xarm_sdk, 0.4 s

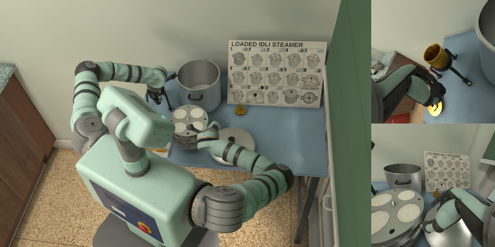R 432 87 160, 15 60 -79, 97 -22 2, 29, tips 13 11 104, 13 68 106, 5 37 62. L 489 385 136, -3 -17 -98, -21 -96 17, 26, tips 12 -21 104, 17 -59 105, 3 -59 105. Base. Camera -326 -490 1412, 46 42 -78, 55 -83 -12
right.set_servo_cartesian([431.6, 87.0, 160.2, 178.7, -38.1, 77.9])
right.set_gripper_position(303)
right.move_thumb(12.7, 10.8, 104.2)
right.move_index(13.1, 67.5, 105.7)
right.move_middle(5.3, 36.7, 62.4)
left.set_servo_cartesian([488.9, 385.4, 135.7, 170.0, -0.4, -12.2])
left.set_gripper_position(272)
left.move_thumb(12.3, -20.6, 104.1)
left.move_index(17.4, -59.4, 105.3)
left.move_middle(2.6, -58.6, 105.1)
base.move(0.0, 0.0, 0.0)

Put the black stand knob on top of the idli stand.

right.set_servo_cartesian([431.7, 87.0, 160.2, 178.7, -38.0, 77.8])
right.move_thumb(12.9, 10.8, 104.1)
right.move_middle(5.3, 36.8, 62.8)
left.set_servo_cartesian([481.7, 345.4, 179.2, 169.8, -0.2, -28.9])
left.set_gripper_position(117)
left.move_thumb(14.5, -42.8, 96.7)
left.move_index(16.8, -43.1, 100.3)
left.move_middle(3.2, -50.6, 102.6)
